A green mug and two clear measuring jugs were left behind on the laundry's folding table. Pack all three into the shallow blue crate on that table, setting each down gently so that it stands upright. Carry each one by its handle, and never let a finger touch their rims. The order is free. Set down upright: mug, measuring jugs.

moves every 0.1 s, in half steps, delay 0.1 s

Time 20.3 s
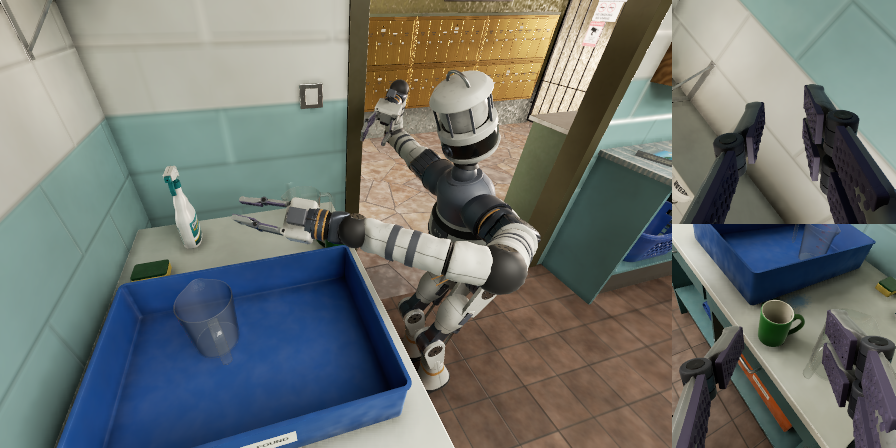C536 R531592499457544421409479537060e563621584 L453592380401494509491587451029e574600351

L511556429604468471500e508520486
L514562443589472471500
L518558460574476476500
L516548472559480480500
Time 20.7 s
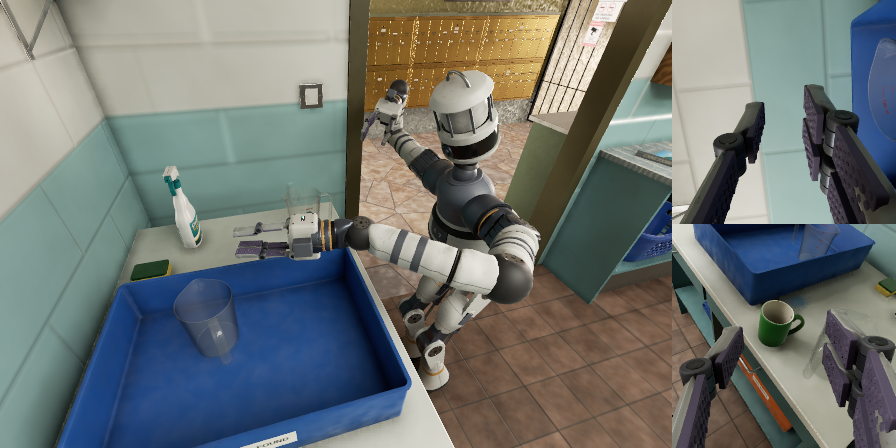C536 R531592499458544421409479537060e563621584 L456602368401513492512599511029e576603349

L513540484545486482500
L509526489529490489500
L507514494514494493500
L503506499
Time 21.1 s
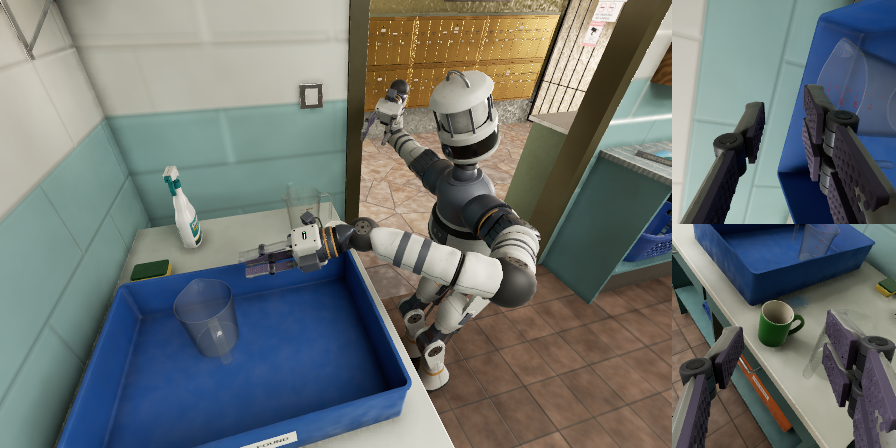C536 R531592499458544421409479537060e563621584 L458608366403523489518593533029e576603348

L500500500501500498500
hold
L500500500
L501500503
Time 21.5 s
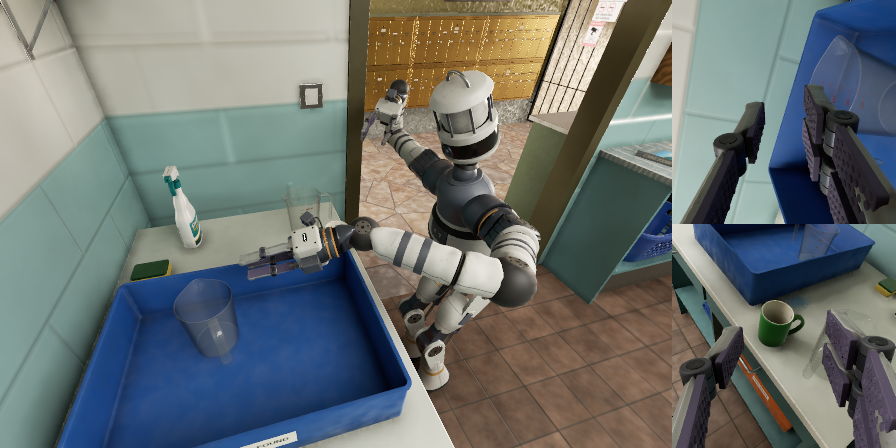C536 R531592499458544421409479537060e563621584 L458608366404524489519592534029e576603348

L508506521502504495500
L517512542507508488500
L526518570512512481500
L534522587515516476500e497486507
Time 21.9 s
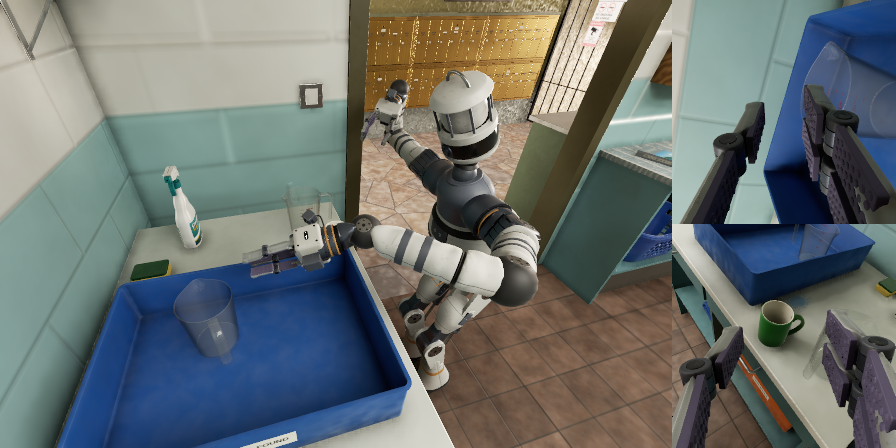C536 R531592499458544421409479537060e563621584 L460610371404529492524590536029e577601348

L538524602516518472500
L542528610518520469500
L544530615521520468500
L545528616521522468500
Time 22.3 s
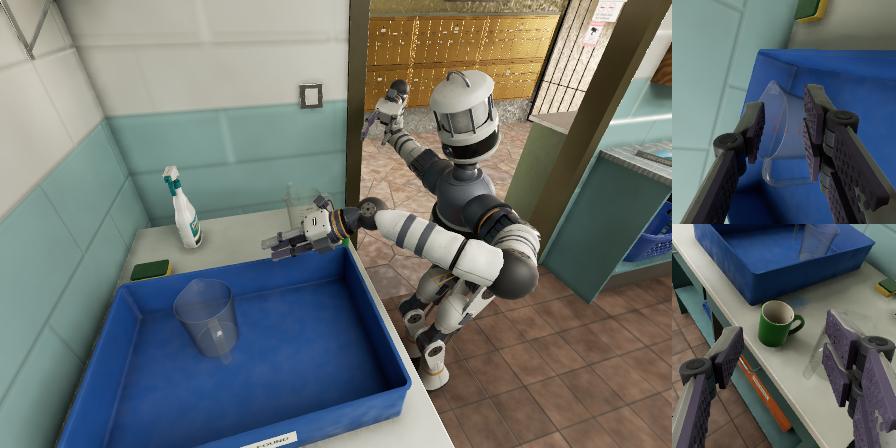C536 R531592499458544421409479537060e563621584 L469615392412547509546578542029e575598351

L545528616521522468500
L544528613521522468500
L544528613519522467500
L545530616521522468500
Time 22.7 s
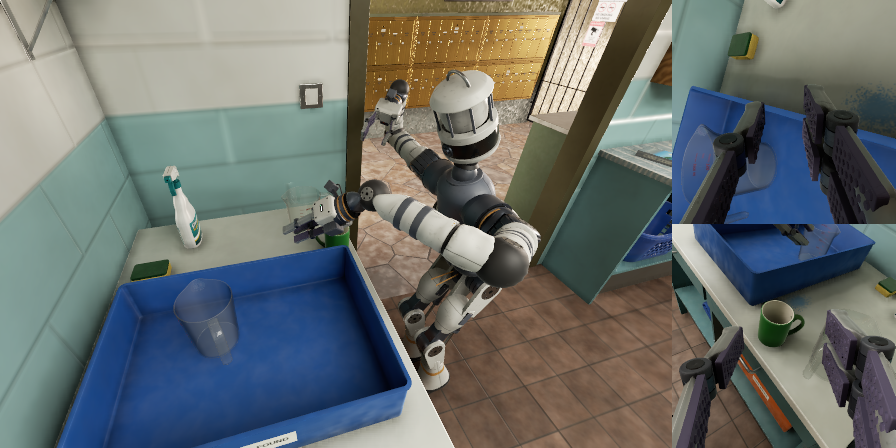C536 R531592499458544421409479537060e563621584 L477620414426562527567560544029e571595355

L545530616521522468500
L546528614521520468500
L546526614521522468500
L546526614521522468500
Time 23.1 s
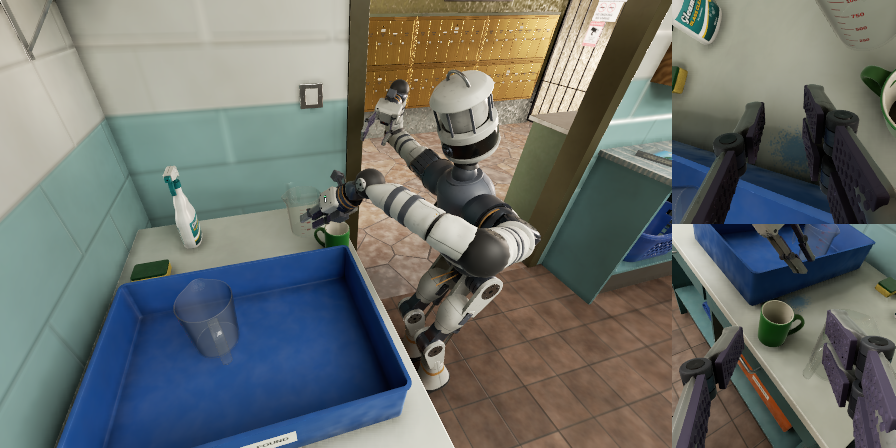C536 R531592499457545421409479537060e563621584 L485625433442570542581542541029e564595361

L544526613521522468500
L544526609520520469500
L541524601518518473500
L535520585517516477500
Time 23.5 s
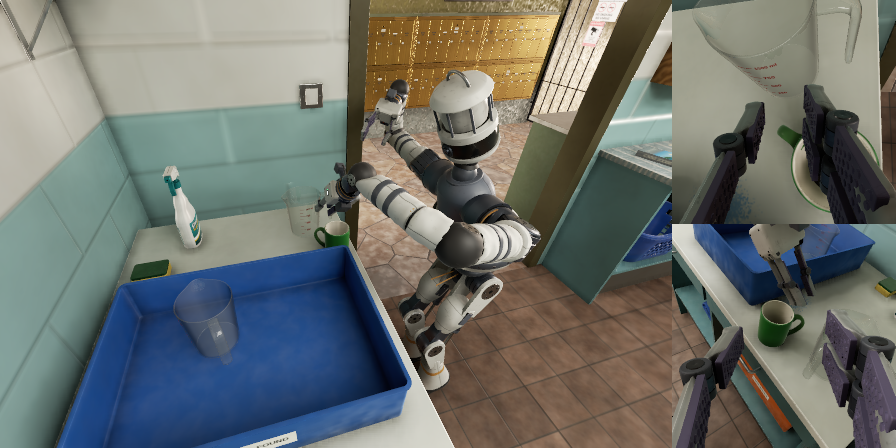C536 R531592499457545421410479537060e563621584 L494630456466573559593517532029e556599370

L529516569513512480500
L522512553511510485500
L514508532506506492500
hold
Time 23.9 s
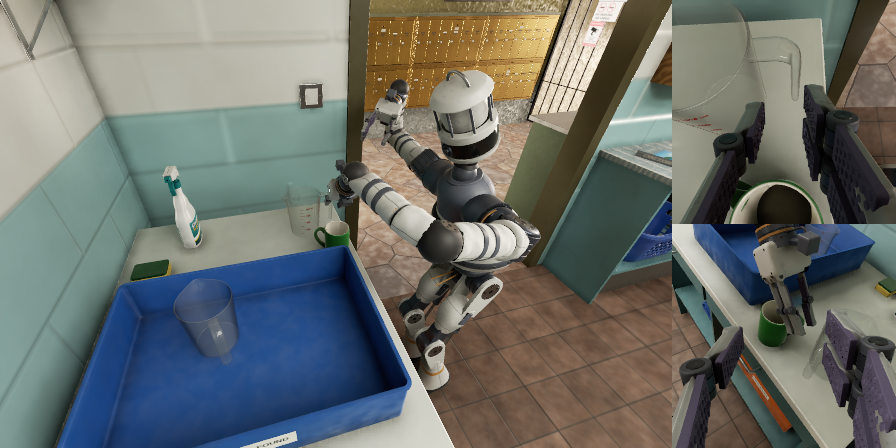C536 R531592499457544421409479537060e563621584 L499633467478572566596505526029e551602375

hold
hold
hold
L495516515
L491532531
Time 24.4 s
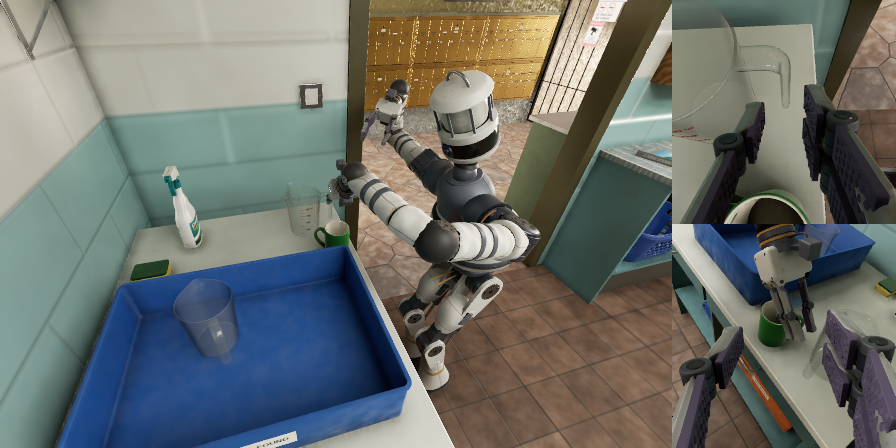C536 R531592499457544421409479537060e563621584 L499634467478572566596505526029e551602375

L487546545
L487546545500498500500
L489544541
L490540537
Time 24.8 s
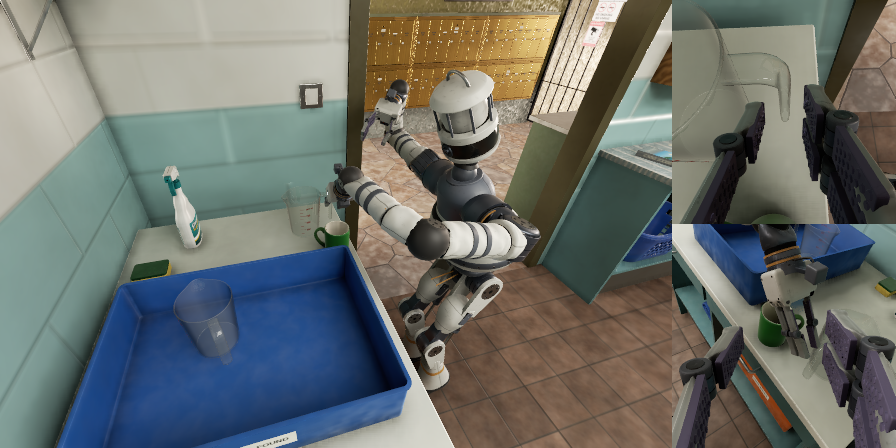C536 R531592499457544421409479537060e563621584 L497641475479572566596504527029e547605382

L491534531502500501500
L491528525
L494520519
L496514514
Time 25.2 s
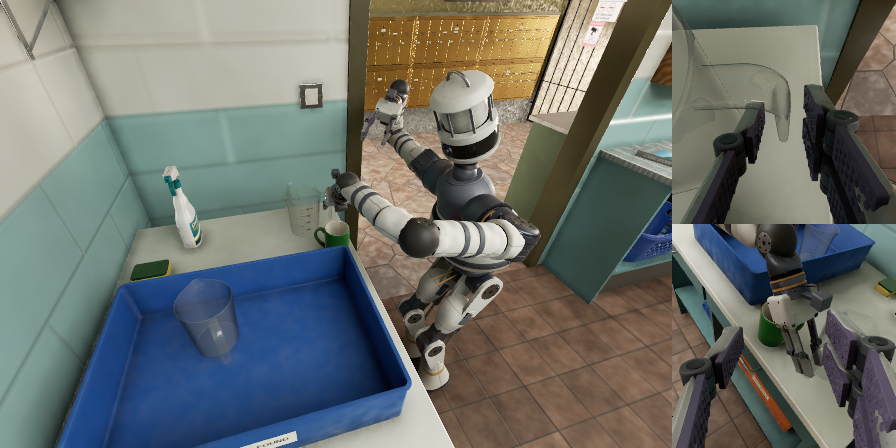C536 R531592499457544421409479537060e563621584 L495648481479572566596504527029e545608386

L499508508
L499504502
hold
L500500500500500500471
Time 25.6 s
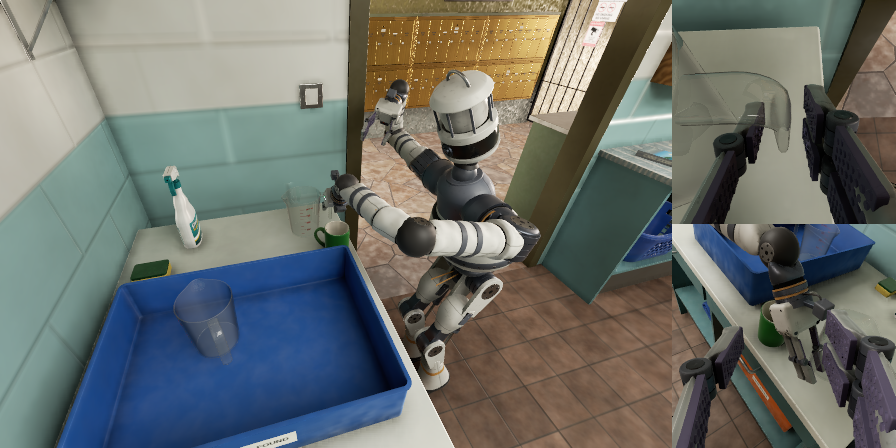C536 R531592499458544421409479537060e563621584 L495649482478572566596504527029e544609387

hold
hold
hold
hold
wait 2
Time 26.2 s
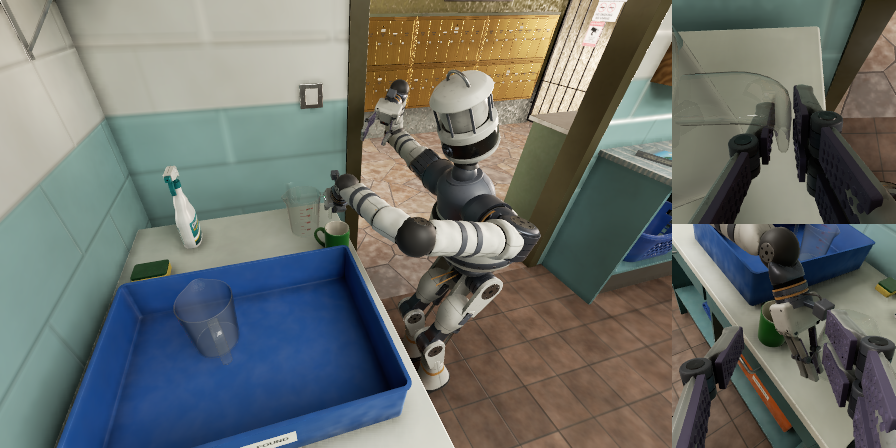C536 R531592499458544421409479537060e563621584 L495649482479572566596504527009e544609387

hold
L500498500
L500490500
L500478500
L500464500
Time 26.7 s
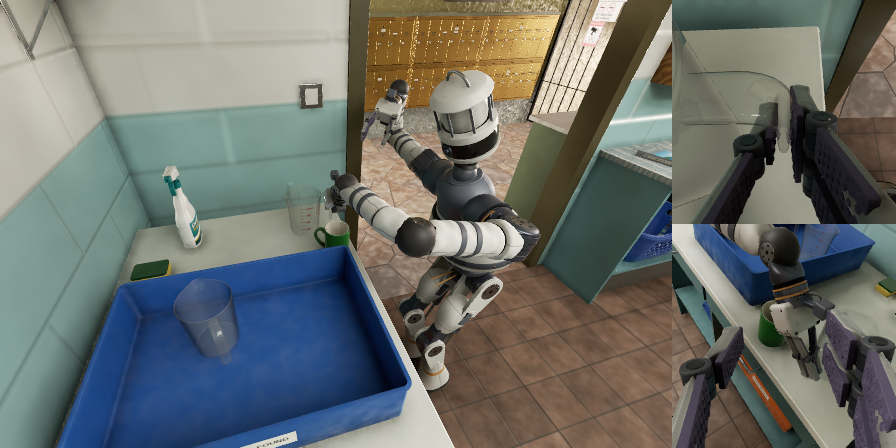C536 R531592499458544421409479537060e563621584 L495648482479572566596504527009e544608387

L500454500
L500452500
L501458498
L500474500
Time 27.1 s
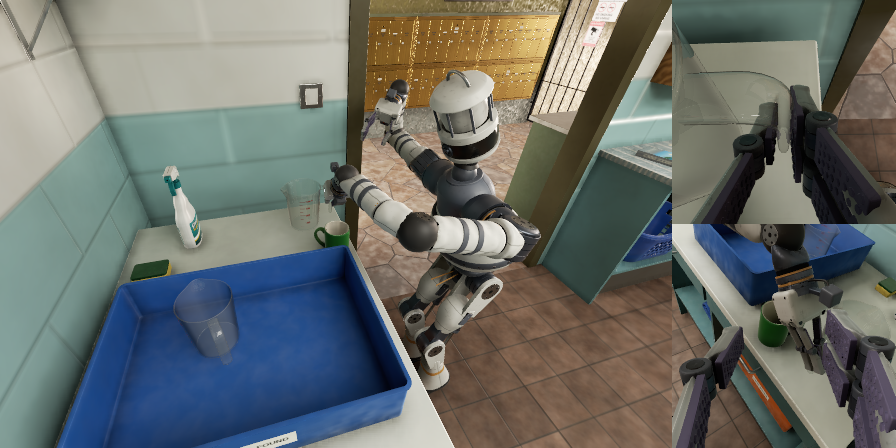C536 R531592499458544421409479537060e563621584 L495640482479572566596504527009e545604388

L498488499
hold
hold
hold
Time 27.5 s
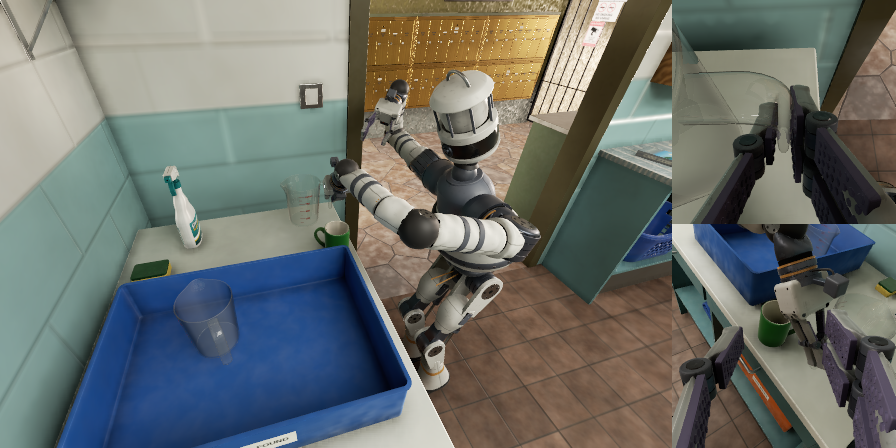C536 R531592499458544421409479537060e563621584 L495638482479572566596504527009e545604388

L496472494499492502500
L490444483499484502500
L483418464499474502500
L479414447499468502500
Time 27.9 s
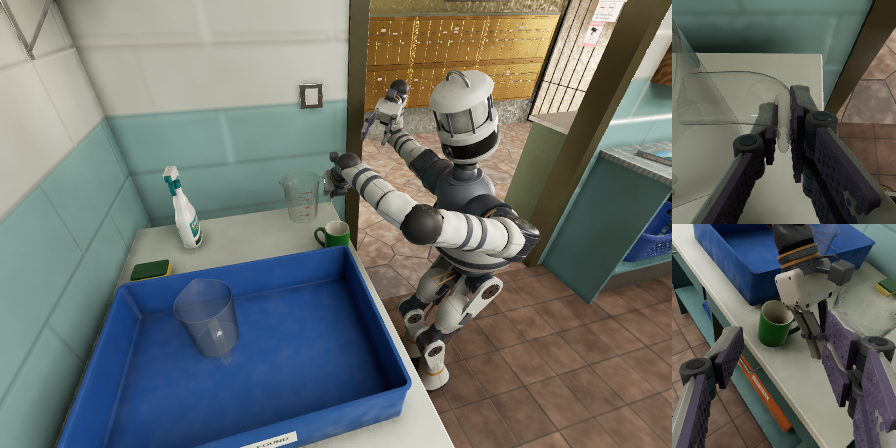C536 R531592499458544421409479537060e563621584 L493627477471572563592504538009e548598388

L476416431499462502500
L477426418500460500500
L475438406502458501500
L477448398500458500500
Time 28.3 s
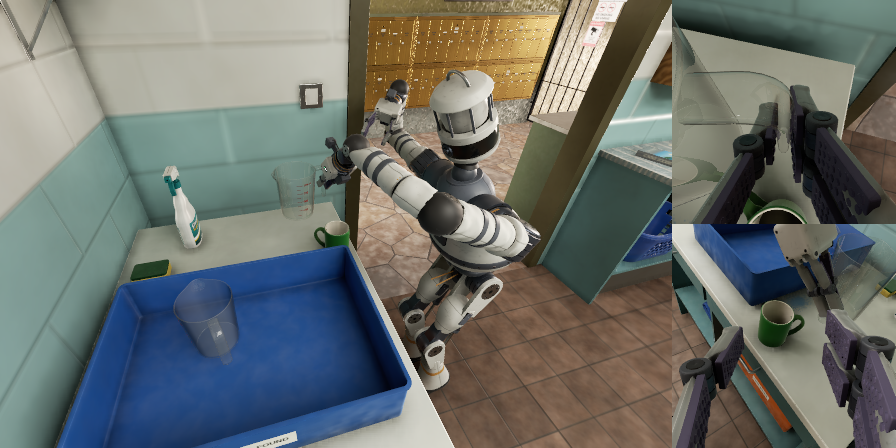C536 R531592499458544421409479537060e563621584 L489615464457572555581504558009e555588381

L478462395499460502500
L480468391497460501500
L482478387497458501500
L483482384498458499500
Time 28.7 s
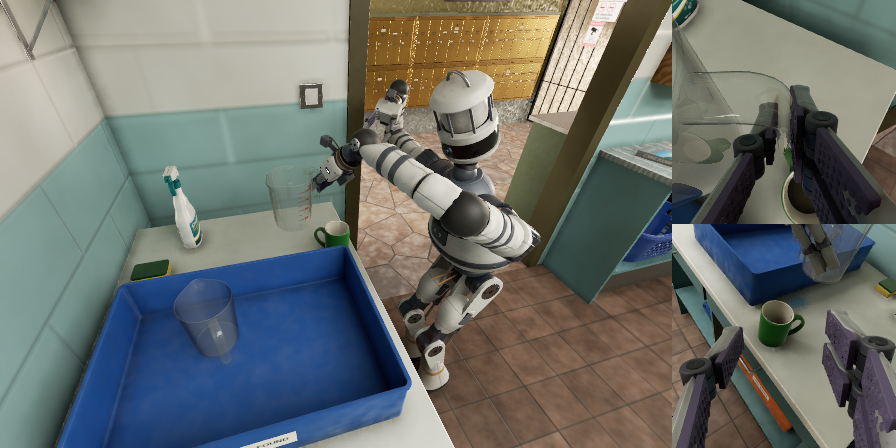C536 R531592499458544421409479537060e563621584 L485608443444572541563504578009e563584373

L482490381500458500500
L483496379500458500500
L482504376497456501500
L485506375497456501500
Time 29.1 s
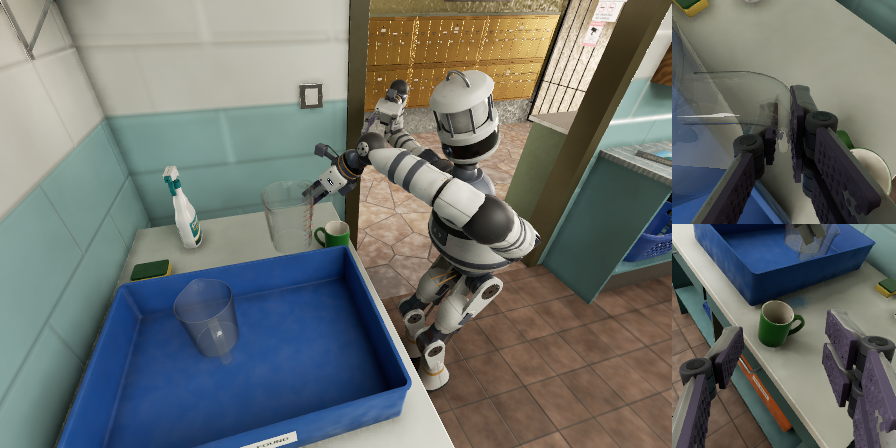C536 R531592499458544421409479537060e563621584 L481607421435571525539504592009e570583365

L484512377497458501500
L484516377498458499500
L482524381498458499500
L481528385498458499500
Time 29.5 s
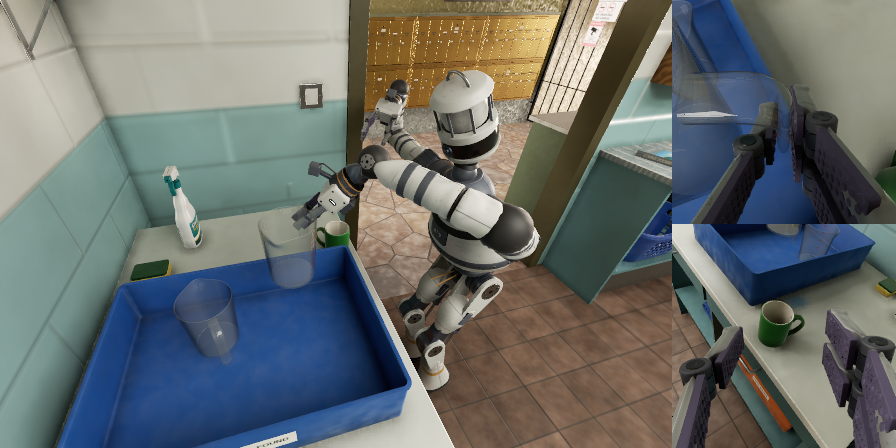C536 R531592499458544421409479537060e563621584 L478610397431572506512503599009e575583360

L479536388497458501500
L478542390497456501500
L477550398498458499500
L474558404498458499500
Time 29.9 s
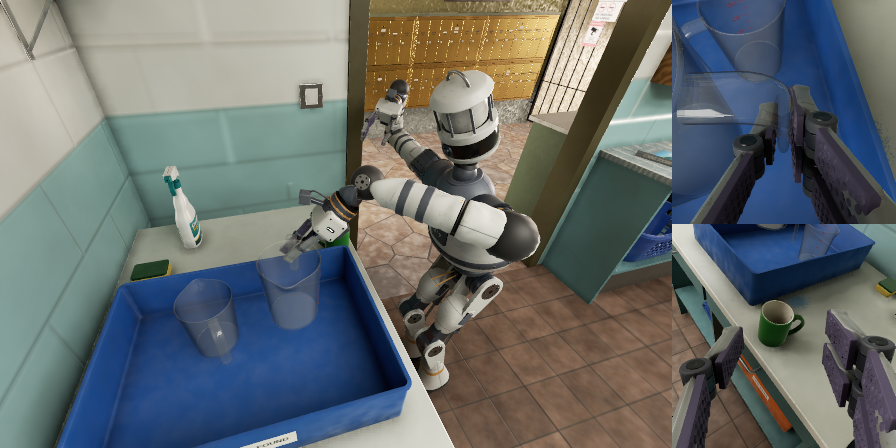C536 R531592499457544421409479537060e563621584 L474619374432572484481503598009e575586358

L475564417498462499500
L477570429497464501500
L480572446497472501500
L483572460498478499500
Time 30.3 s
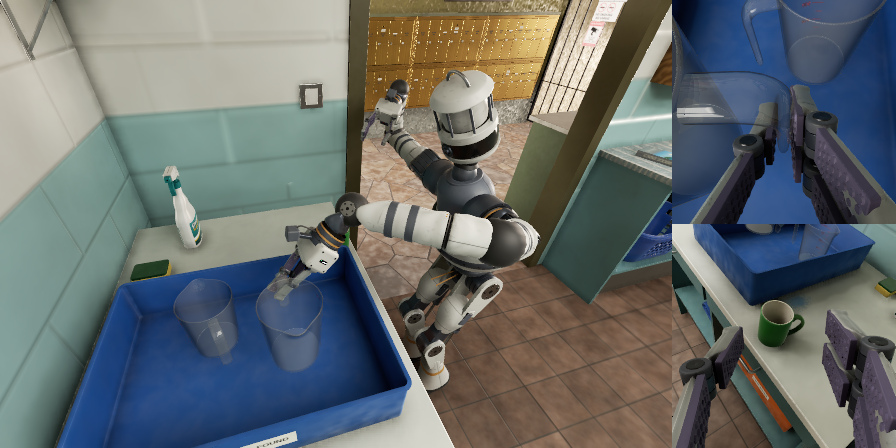C536 R531592499457544421410479537060e563621584 L470630362436572471462503592009e571590359

L486568472498488499500
L491562481
L494554489
L498544495
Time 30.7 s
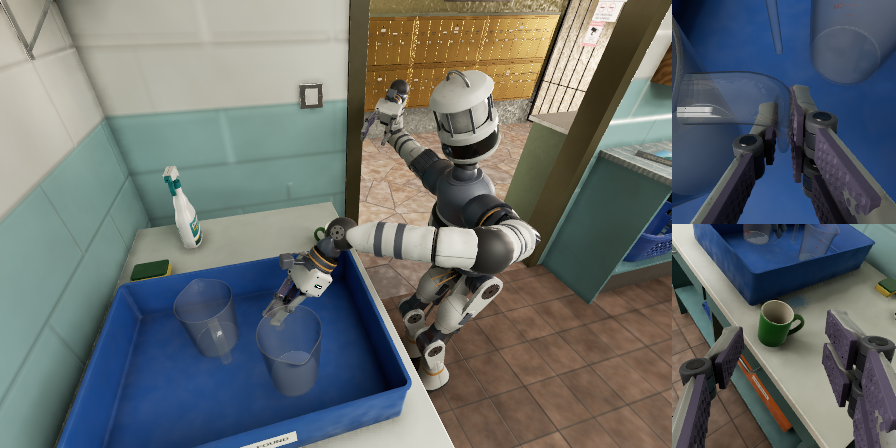C536 R531592499457544421409479537060e563621584 L468642358438571467457504590009e568595358

L498532499
L500526500
L500518500
L500510500
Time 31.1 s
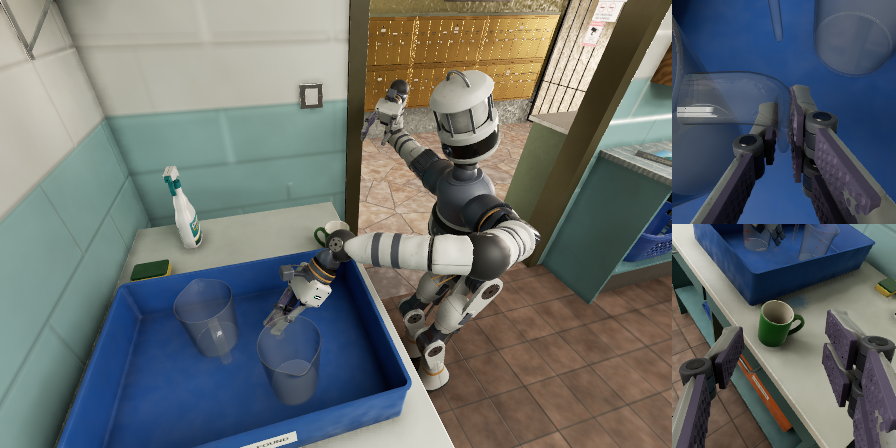C536 R531592499458544421409479537060e563621584 L467648357438571467457504590009e567597358

hold
L502500501499500497500
hold
L500500500
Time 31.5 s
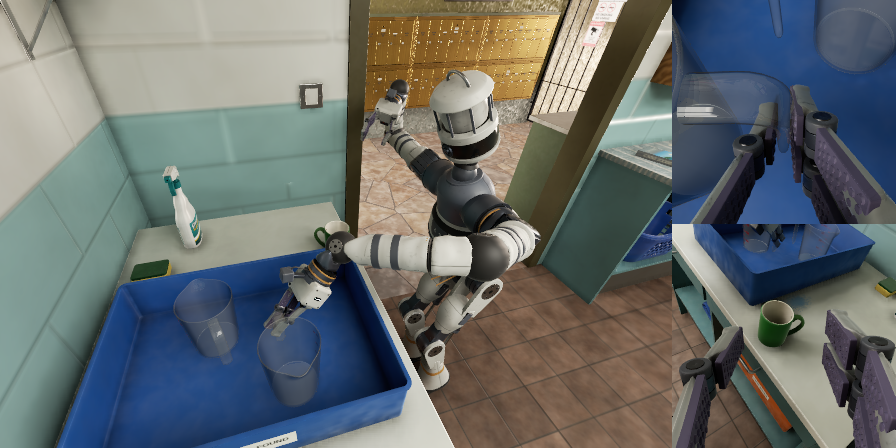C536 R531592499458544421409479537060e563621584 L467648358439572467457504590009e567597358

hold
R502490490502498505500 L500500500500500500519
R505474474507496514500
R512454453514492523500 L505494502
R524438436521488533500e435410459 L516482507
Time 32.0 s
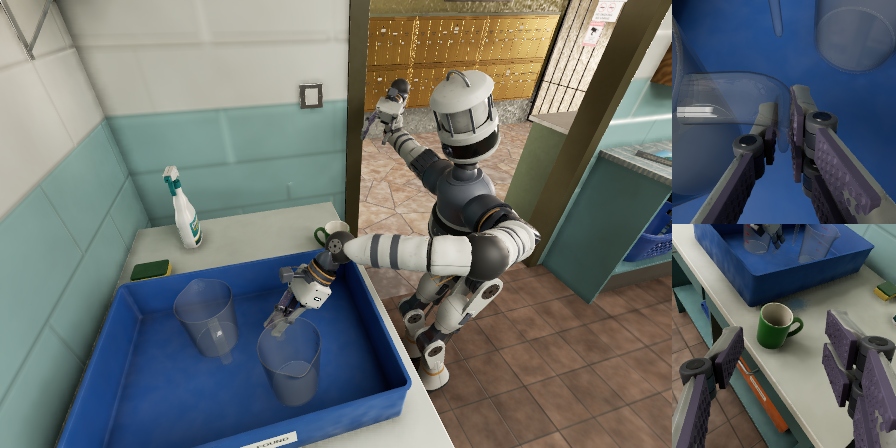C536 R532588494456545422411471534060e559615582 L468648358439572467457504590009e567597358

R534428423523480538500e428396440 L531464514
R541422415523474538500e432392427 L545448522
R534424406525472537500 L557434525
R522432399525476537500 L568420525
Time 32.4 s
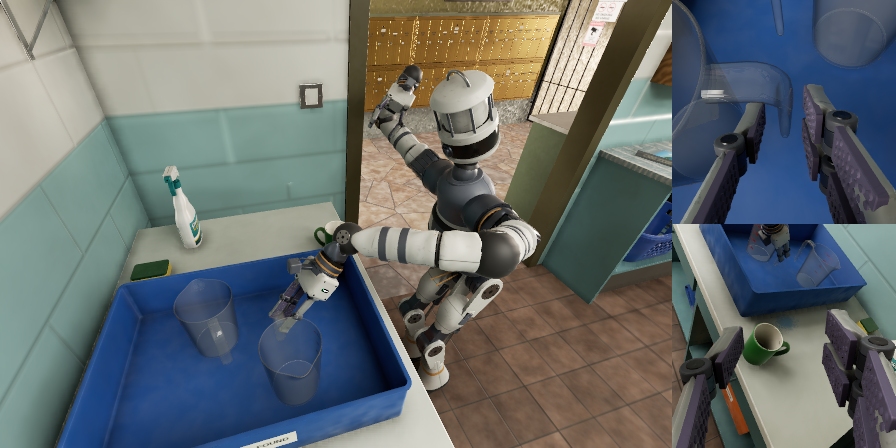C536 R538576481456546423416449517060e546594568 L474641361439572467457504590028e574591356

R494456395522484534500 L570412511500498500500
R460486395518494530500 L569406487500496500500
R431518404517500527500 L560410457503494499540
R415544419516502529500 L550420430504494500540e550510470
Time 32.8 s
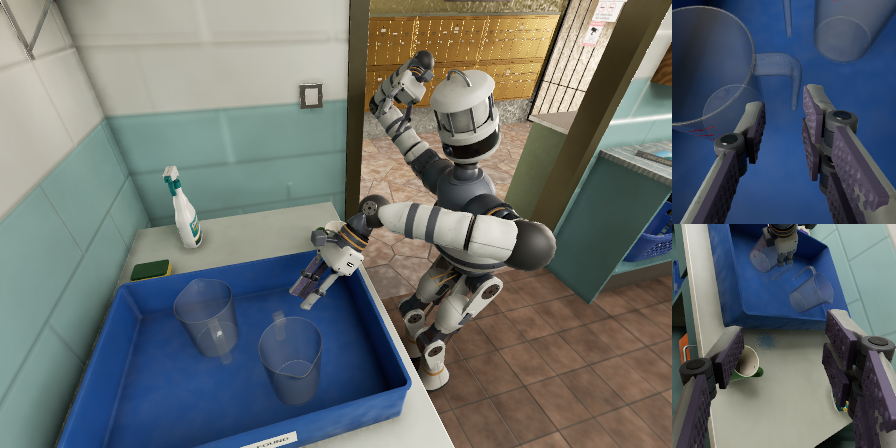C536 R533569460452549427429430500060e540580552 L488622360438571466455504589028e586585352

R410560432516500533500 L538434408504494500540e540520469
R408572440518496538500 L530446395503494499540e532524472
R412576446521494542500 L521458396502492501540
R412584453526492544500 L516472402502492501527
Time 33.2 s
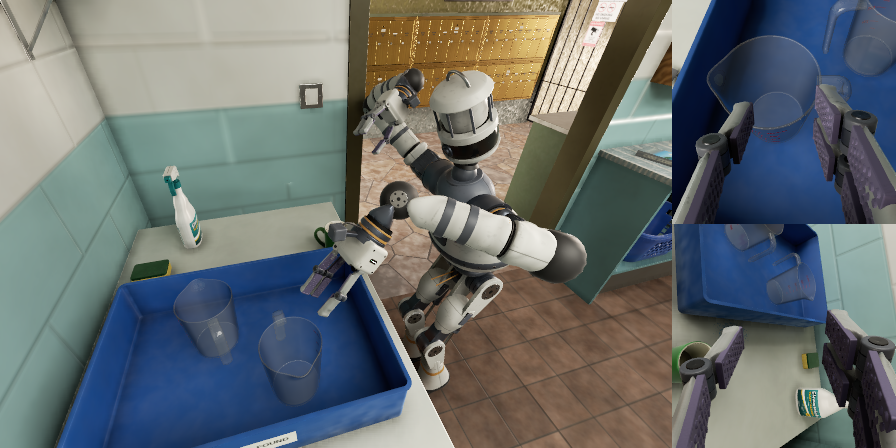C536 R518580449443546432444418491060e533583546 L494612344439572466453502588068e592589347

R412590457529490543500 L511482415
R416592463532488542500 L507486433502496501500
R418598468534486541500 L504492456499496502500
R423600477535482539500 L503496479
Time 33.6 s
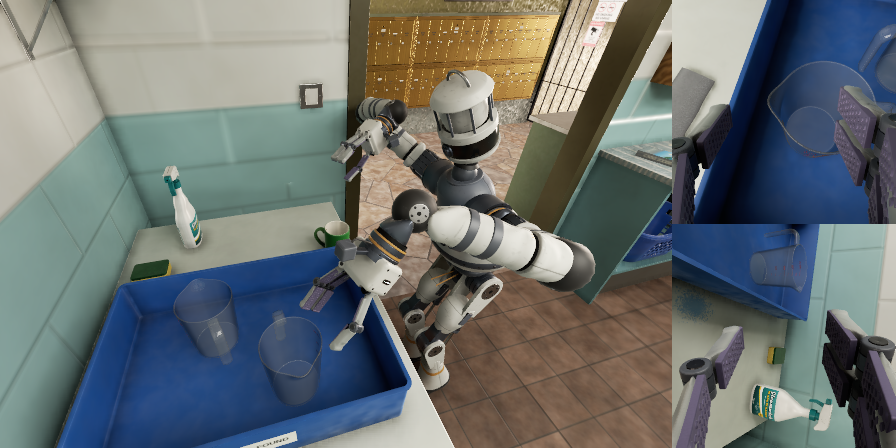C536 R502596440435542436470409471060e526589541 L496608329440572466450500587084e594590346

R427602488537478531500
R432604501539472521500e478552510
R441594509541472505500e486538511
R453582517544474489500e490520502
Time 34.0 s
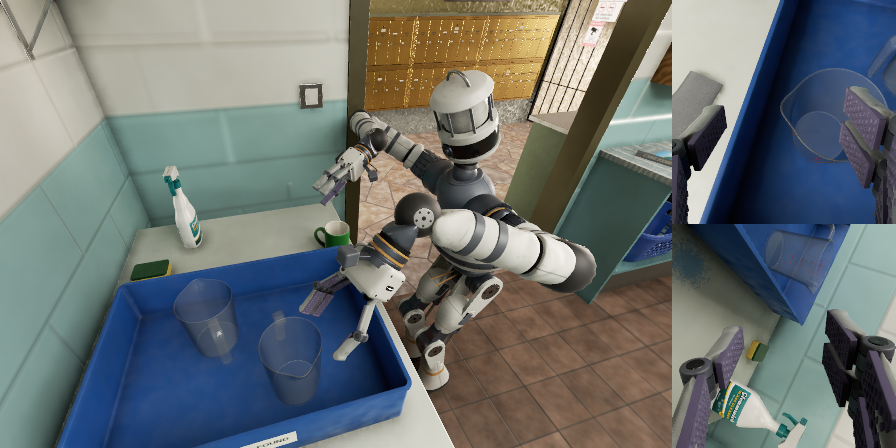C536 R489615438437546437493416446060e522597541 L496608328440572464449500586084e594591346

R466562522545478478500
R477550523544484469500
R483538523541488466500 L498504499
R487528520540492463500
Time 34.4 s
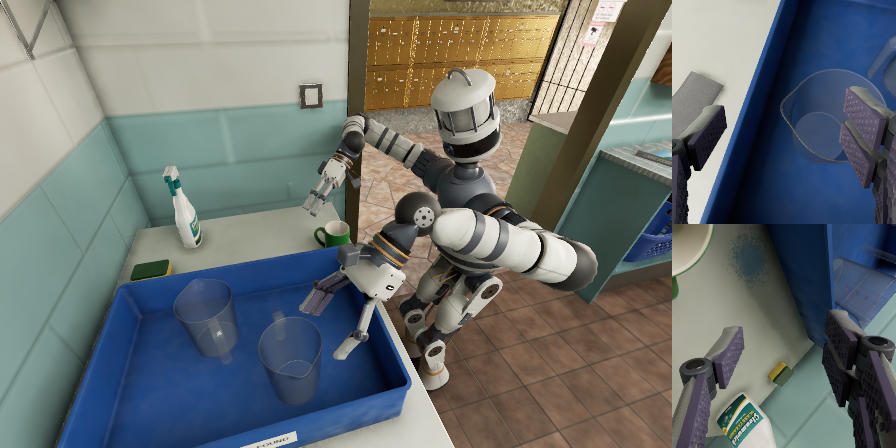C536 R482627442457574448489439422060e520596537 L496608328440572464449500586084e594590346

R491524520539494460500
R494520519539496460500
R494518519539496460500
R494514519538498462500
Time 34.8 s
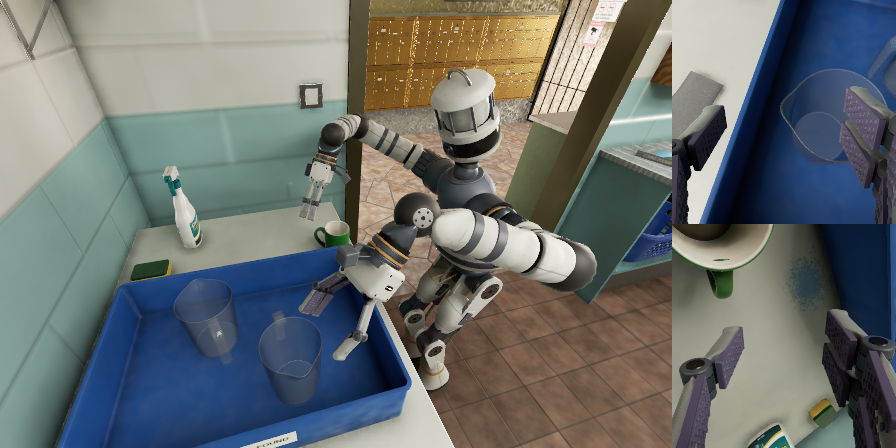C536 R481631446478591466481461410060e518594524 L496608328440572464449500586084e594590346

R495512517536500463500
R495510515532500466500
R494508513528500471500
R495506511524500475500
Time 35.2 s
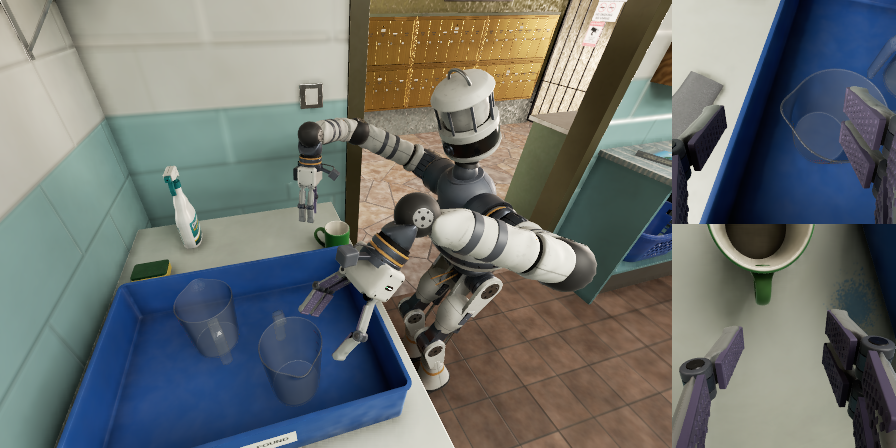C536 R480633449502599487476488404060e517594507 L496608327440572464449500586084e594590346

R497504507518500484500
hold
R499502502
hold
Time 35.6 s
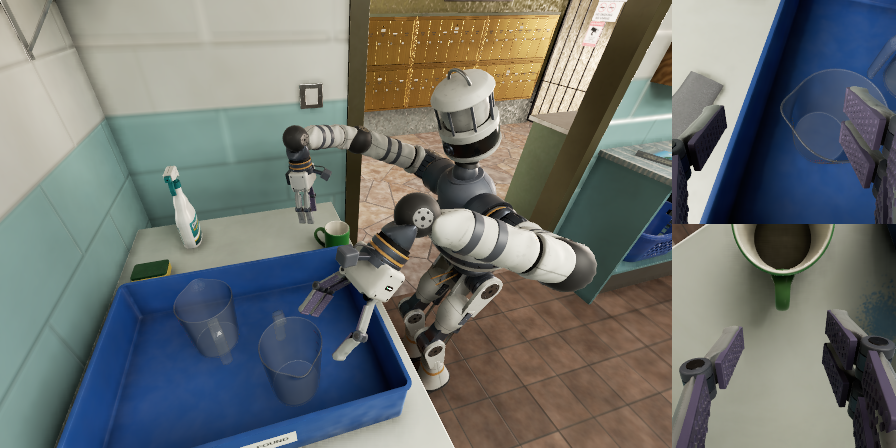C536 R480634450512599496476500403060e518595499 L496608327440572464449500586084e594590346

hold
R503512499499500493500
R507524499497500486478
R510538498496500479500 L500500500
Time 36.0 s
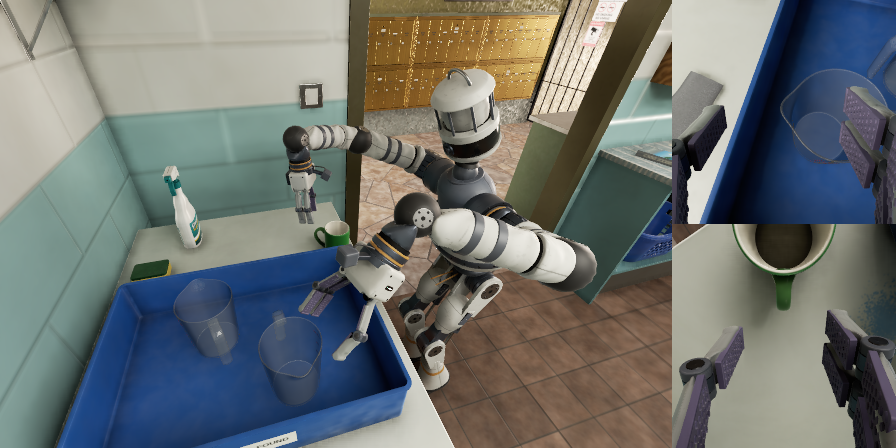C536 R480635450514599496476500403060e517597498 L496608327440572464449500586084e594590346

R510542498494500478500
R512544497494500480500
R512542497495500482500
R510538498497500488500
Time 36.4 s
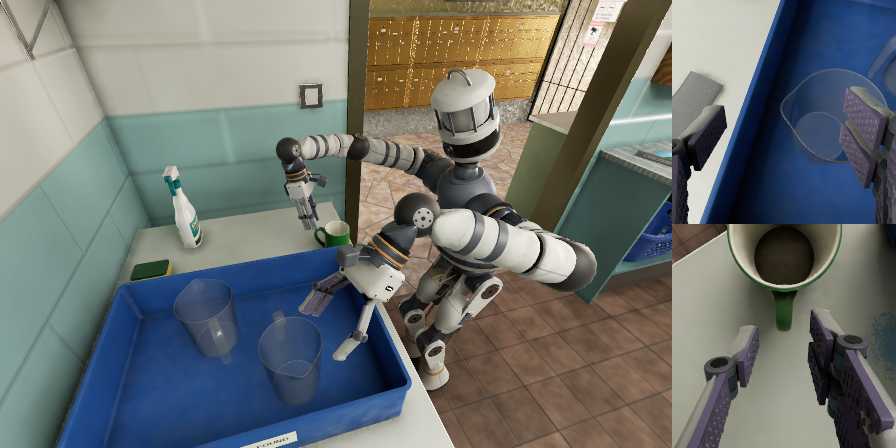C536 R482643449528596493476500403038e515603498 L496608327440572464449500586084e594590346

R510532498498500490500
R507526499
R505520498
hold
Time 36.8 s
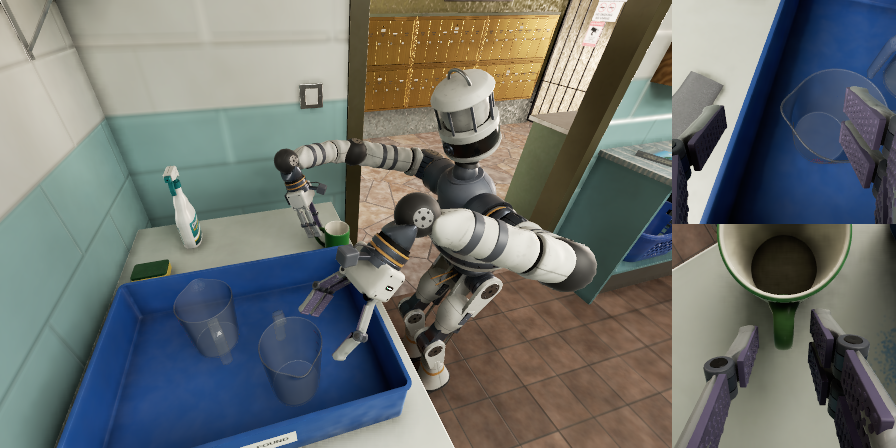C536 R484649449533594491476500403038e514606499 L496608327440572464449500586084e594590346

hold
hold
R499500502500500500462
hold
R500500500
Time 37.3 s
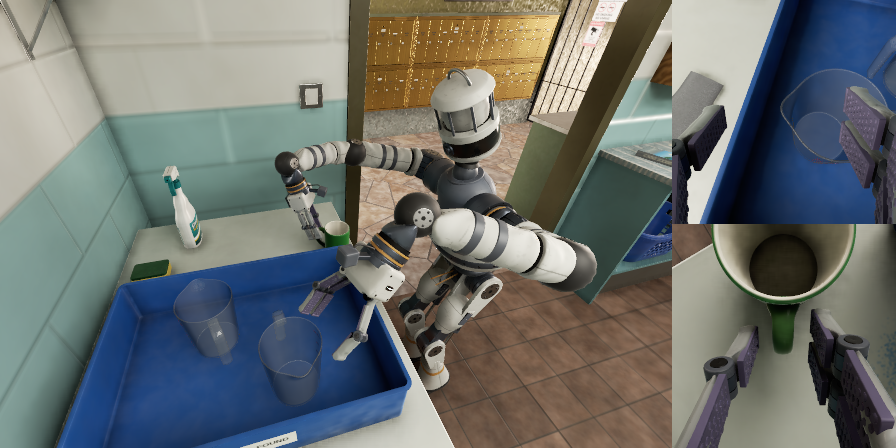C536 R484650449533594491476500403038e514607499 L496608327440572464449500586084e594590346

hold
hold
hold
hold
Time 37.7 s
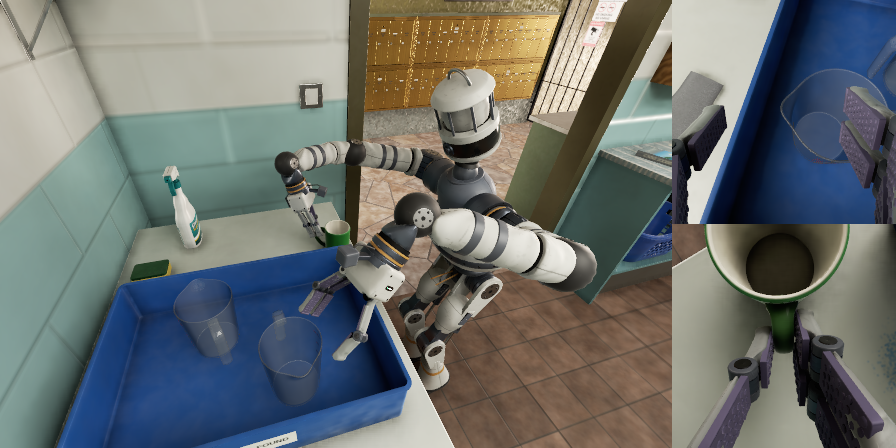C536 R484650449533594491476500403014e514607499 L496608327440572464449500586084e594590346

hold
R502494501
R502486501
R503470503
R507458505
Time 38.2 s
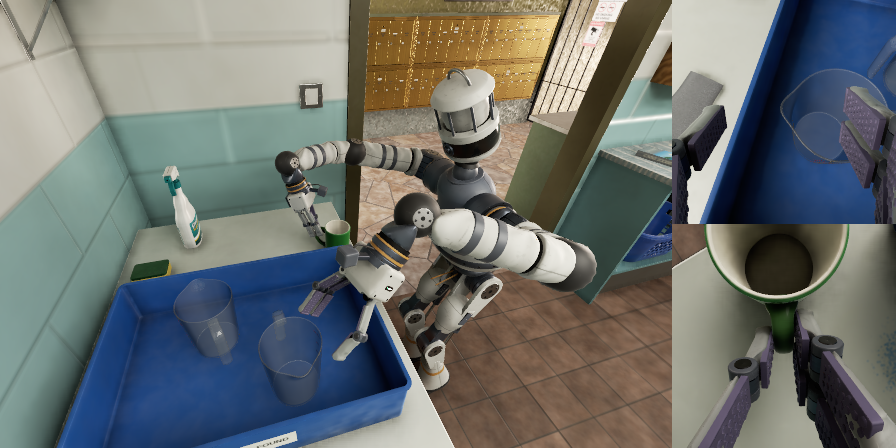C536 R484647449532594492476500403014e514605499 L496608327440572464449500586084e594590346

R507450503
R507452503
R505464502
hold
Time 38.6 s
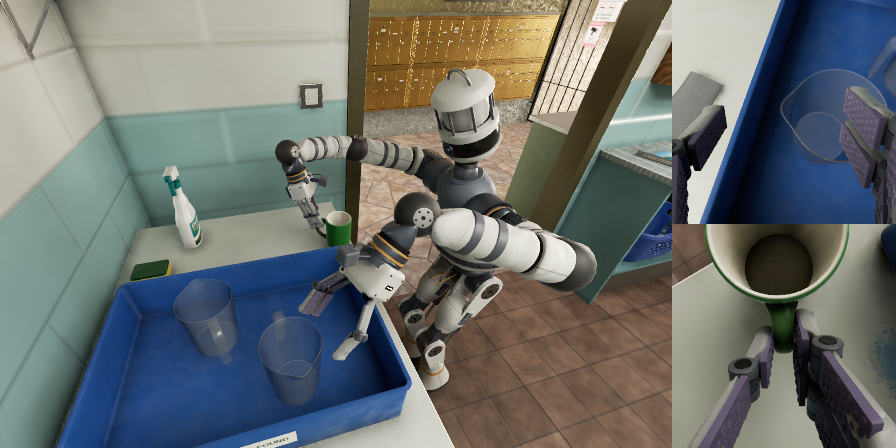C536 R485640450532594492476500403014e516601498 L496608327440572464449500586084e594590346

hold
hold
hold
R502498501
R511486500499504497500
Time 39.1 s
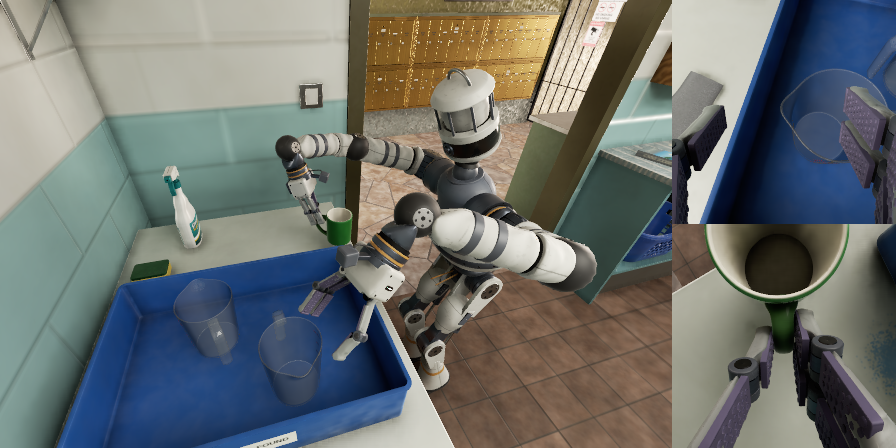C536 R485638450532594492475500403014e516601498 L496608327440572464449500586084e594590346

R526468500499514497500
R539444495501526498500
R543426491501534498500
R541416481499538497500
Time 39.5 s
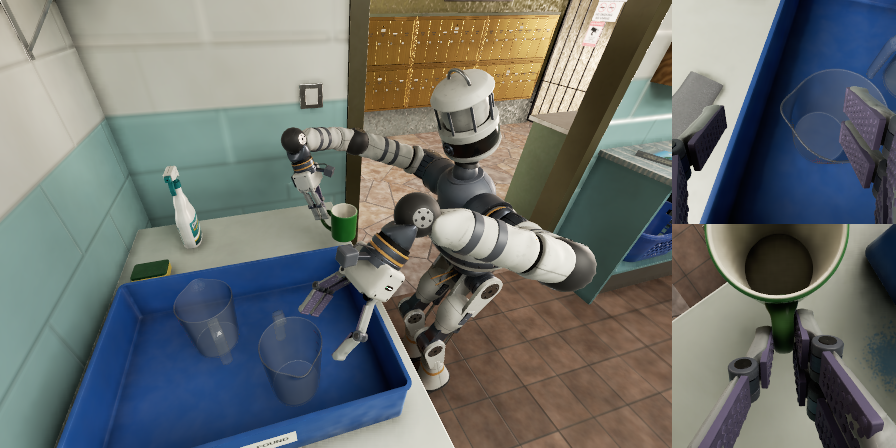C536 R492628449530594486459500409014e517596504 L496608327440572464449500586084e594590346

R535418474499540497500
R528424466499542497500
R522434459499542497500
R516446454499542497500
